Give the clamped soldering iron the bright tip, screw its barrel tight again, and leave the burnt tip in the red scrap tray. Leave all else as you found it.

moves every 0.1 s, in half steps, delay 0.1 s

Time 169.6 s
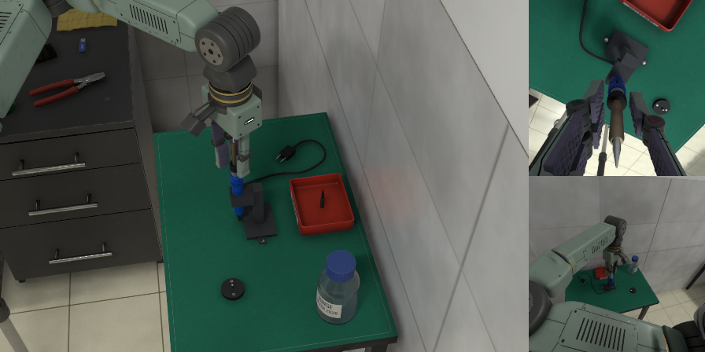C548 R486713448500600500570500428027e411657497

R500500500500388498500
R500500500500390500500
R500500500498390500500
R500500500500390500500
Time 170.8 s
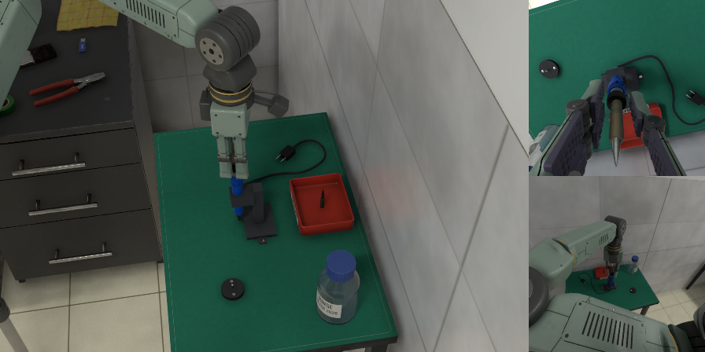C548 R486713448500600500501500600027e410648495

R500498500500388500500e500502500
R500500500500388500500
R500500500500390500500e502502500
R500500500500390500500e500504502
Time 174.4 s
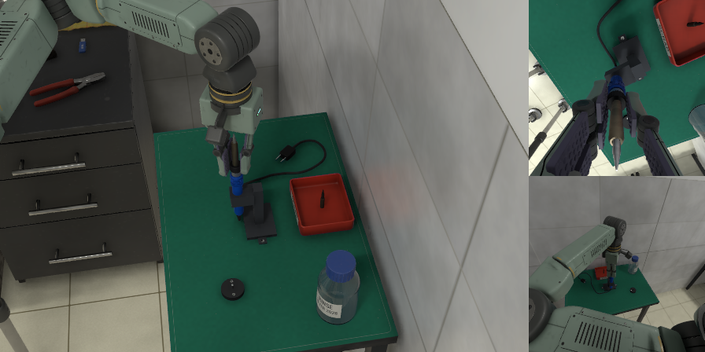C548 R487713448500600500592500460018e413666498

R500498500500612500500
R500498502502616500500
R502500502502616500500
R500500502500616500500
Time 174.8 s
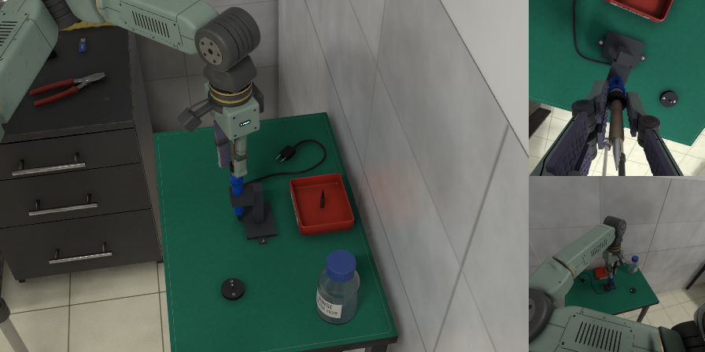C548 R487713448500600500538500408019e413666498

R502500502500606498500
R500500500500570500500
hold
R502500502500508500500
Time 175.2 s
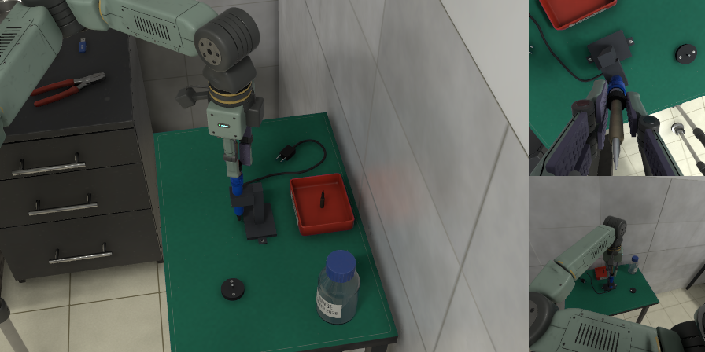C548 R486713448500600500472500404019e414670498

hold
hold
R502500502500504500514
hold
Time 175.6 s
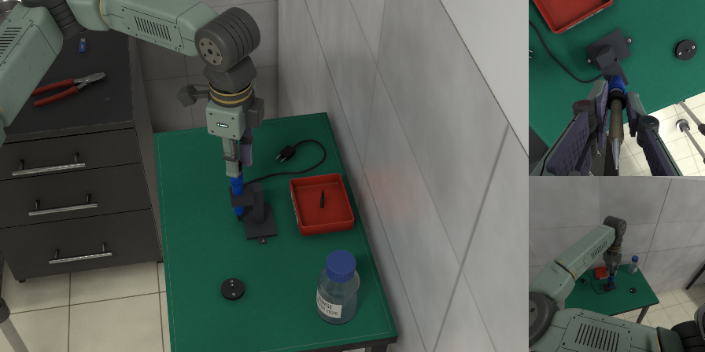C548 R486713448500600500469500405018e414670498

hold
hold
hold
hold
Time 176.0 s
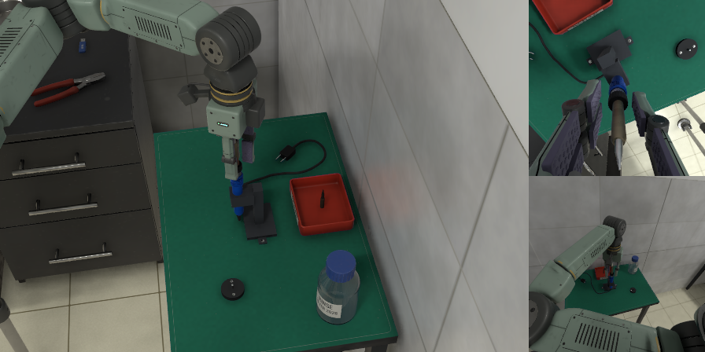C548 R487713448500600500468500405032e414670498

R498498500
R498492500e496484499
R500480500e494468499
R500462500e493446495
R500444500
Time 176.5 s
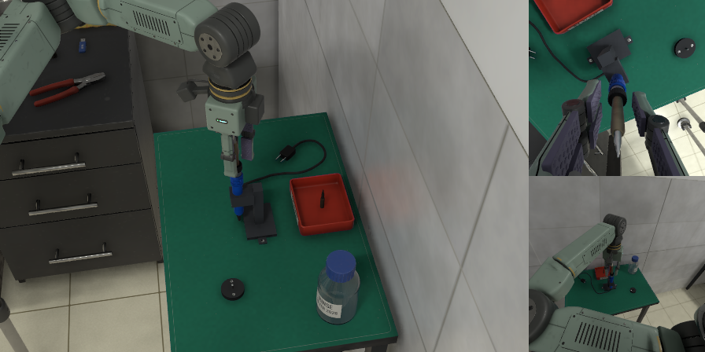C548 R486710448500600500468500405032e413667498

R500426500
R500412498
R489408494
R475414490
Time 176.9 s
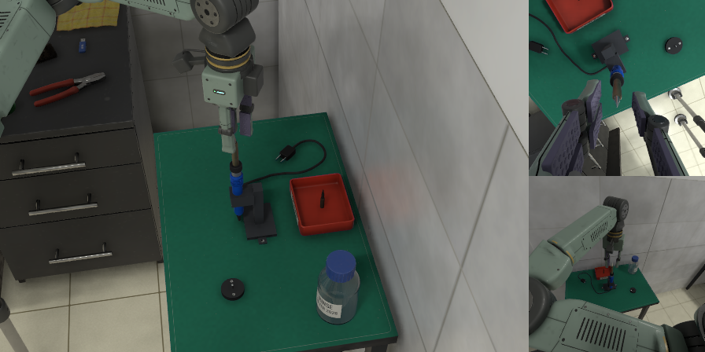C548 R486695448500600500468500405032e413657497

R460438487
R454462484
R460482485
R475490490
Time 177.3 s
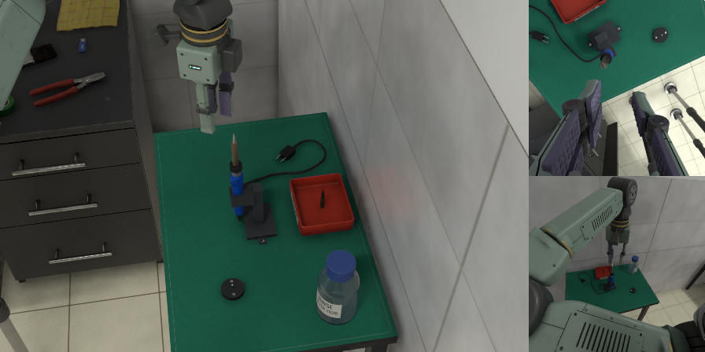C548 R478683445500600500468500405032e410651496

R487496496
R496500499500500500500
hold
hold
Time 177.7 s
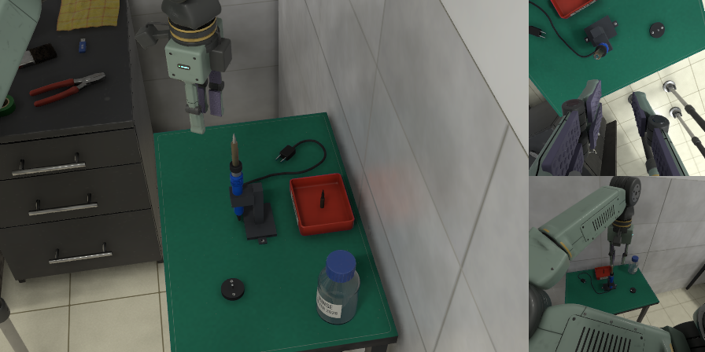C548 R476682444500600500468500405032e408650496

hold
hold
hold
hold
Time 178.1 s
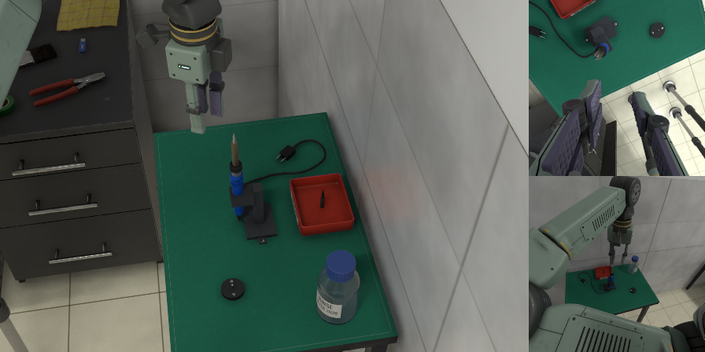C548 R476683444500600500468500405032e408650496

hold
hold
hold
hold
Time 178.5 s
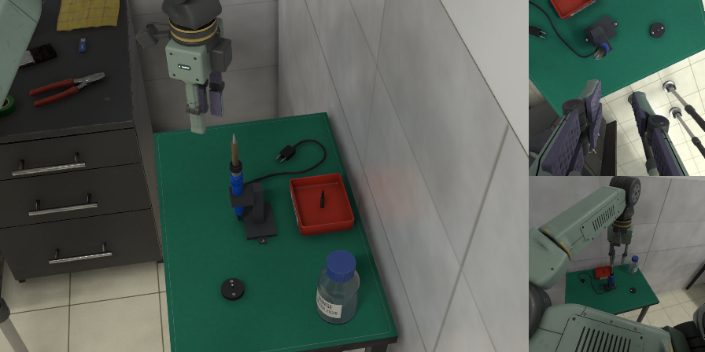C548 R476683444500600500468500405032e408650496

done
